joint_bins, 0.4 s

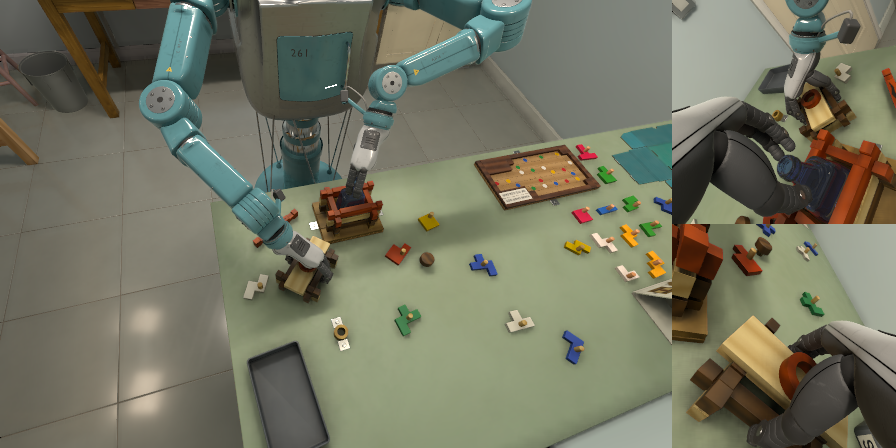R joints 73 27 -75 61 83 -46 -24, 634 -139 31, 0 0 -100, 65 76 0, 74, tips 16 5 125, 23 94 127, 7 93 125. L joints 109 24 -110 111 52 -54 76, 506 8 162, 5 -4 -100, -87 48 -6, 40, tips 15 -20 124, 24 -74 125, 6 -74 125. Torso joints 274. Base. Camera 942 -229 761, -48 23 -85, 28 95 10

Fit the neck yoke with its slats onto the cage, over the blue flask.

130 130 128 131 127 127 131 156 128 128 128 128 128 128 128 128 128 142 130 131 130 145 127 121 128 128 129 128 128 127 128 128 127 128 127 128 128 128
